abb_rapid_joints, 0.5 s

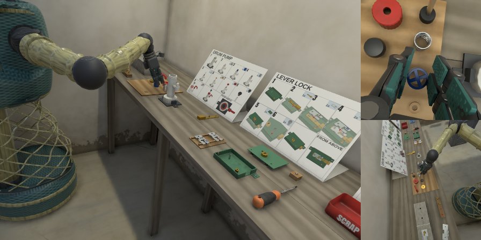R joints 106 86 82 124 75 82 57, 630 -500 923, 40 -13 -91, -31 -95 0, 31. Torso joints 517. Camera -170 -1532 1348, 63 63 -45, 75 -65 13
MoveAbsJ [106.3,85.9,81.8,124.2,74.8,82.3,56.9], vmax, fine, tool0;
g_MoveTo 30.7;
Set_torso [516.6];

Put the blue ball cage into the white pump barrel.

MoveAbsJ [113.7,87.2,86.0,118.1,80.7,91.2,50.5], vmax, fine, tool0;
g_MoveTo 24.9;
